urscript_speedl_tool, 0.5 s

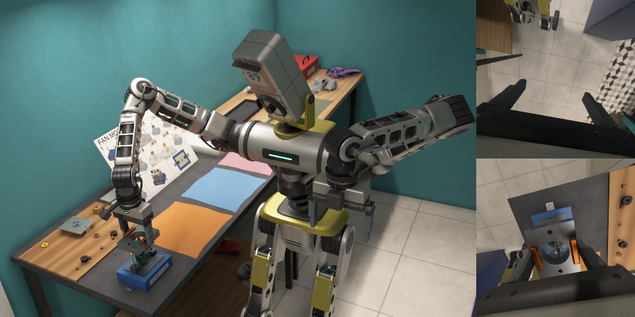R -349 830 1090, 1 100 1, -88 0 47, 78. L 182 635 829, 0 100 0, 86 0 -51, 110. Base. Camera 970, -3 47 88, 100 7 0

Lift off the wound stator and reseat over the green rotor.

speedl(in_tool([0.001, 0.001, 0.013, 0.00, 0.00, 0.00]), a=5) # right
rq_move(98) # right
speedl(in_tool([0.000, 0.000, 0.000, 0.00, 0.00, 0.00]), a=5) # left
rq_move(0) # left
set_base([0.000, 0.000, 0.000])
